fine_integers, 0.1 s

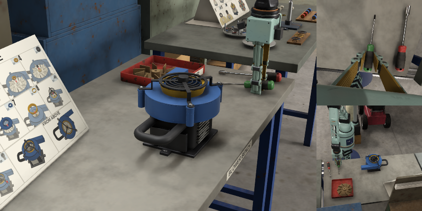R 434 -381 24, 0 0 -100, -50 -86 0, 31. Base. Camera 817 1107 603, -3 -92 -40, -100 3 0
43444,-38136,2426,30322,-8199,-26,3068,0,0,0

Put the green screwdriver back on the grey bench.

43458,-38148,2422,30327,-8179,-67,4236,-4,9,0
